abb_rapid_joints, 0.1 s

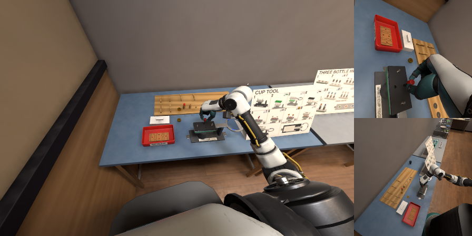R joints 9 41 121 62 -86 -19, 432 -281 150, 1 1 -100, 71 71 2, 2, tips 15 35 124, 16 59 126, 7 45 63, -10 43 56, -22 41 51. Torso joints 444. Base. Head -15 50. Camera 66 -25 663, 62 -16 -77, -26 -97 0
MoveAbsJ [9.3,40.9,121.1,62.5,-85.6,-18.6], vmax, fine, tool0;
g_MoveTo 2.0;
Set_thumb [14.9,34.9,124.3];
Set_index [15.7,58.9,125.6];
Set_middle [6.8,44.9,62.6];
Set_ring [-10.1,43.1,55.9];
Set_little [-21.9,41.4,50.6];
Set_torso [444.4];
Set_base [0.0,0.0,0.0];
Set_head [-15.1,50.0];

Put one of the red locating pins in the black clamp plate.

MoveAbsJ [8.9,40.3,120.6,61.9,-85.4,-19.3], vmax, fine, tool0;
g_MoveTo 0.0;
Set_thumb [15.8,43.5,121.9];
Set_index [16.6,51.2,122.4];
Set_middle [6.8,45.0,63.1];
Set_ring [-10.2,43.4,55.7];
Set_little [-21.5,41.4,50.6];
